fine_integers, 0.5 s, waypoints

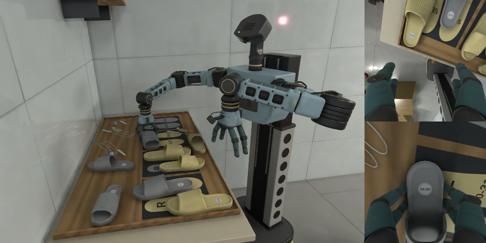R 494 -349 27, 0 0 -100, -99 16 0, 62, tips 19 -39 131, 19 39 132, -19 43 131, -19 -42 131. L 397 245 201, 0 0 -100, 0 -100 0, 112, tips 19 66 131, 19 -66 131, -19 -66 131, -19 66 131. Base. Camera 904 852 599, -44 -82 -37, -88 48 -3
49397,-34918,2658,20337,-23919,13,6162,1864,-3900,13121,1857,3882,13165,-1857,4252,13136,-1857,-4171,13144,39740,24510,20066,-31409,1,32,11170,1857,6610,13104,1857,-6607,13105,-1857,-6607,13105,-1857,6614,13101,0,0,0

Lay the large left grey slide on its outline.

49410,-34972,5380,20340,-23920,13,4438,1865,-2365,12909,1857,1799,12860,-1857,1880,12827,-1857,-1892,12811,39728,24520,20069,-31413,-2,15,11170,1857,6610,13104,1857,-6607,13105,-1857,-6607,13105,-1857,6614,13101,2,-2,0
